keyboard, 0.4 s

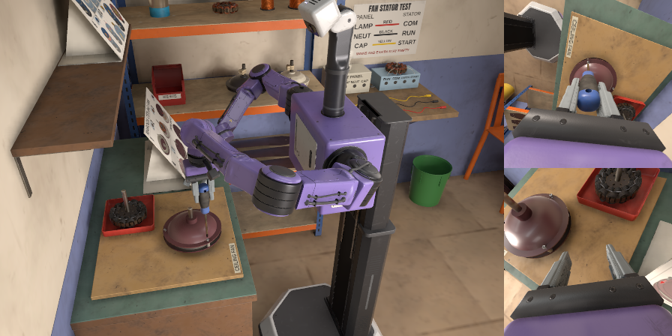R -217 903 1258, -47 71 -52, -74 0 68, 66. L -150 757 1009, -1 100 2, -96 0 -29, 33. Base. Camera 988, -1 55 84, 100 1 0

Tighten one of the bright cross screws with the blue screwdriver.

L> f8 x33
